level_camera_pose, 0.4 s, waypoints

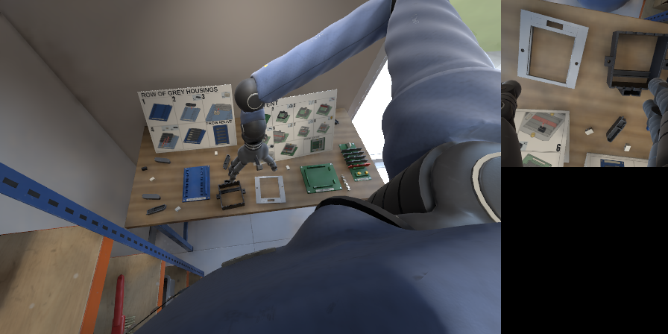R 8 728 435, 0 100 -1, -98 0 -22, 152, tips 0 -92 177, 15 90 178, -15 90 178. Camera 1719, 0 85 53, 100 0 0
R502682359500600499402500478152t500500500i500500500m500500500

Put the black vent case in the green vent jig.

R495685355499600499402499478148t500505500i500495500m500495500
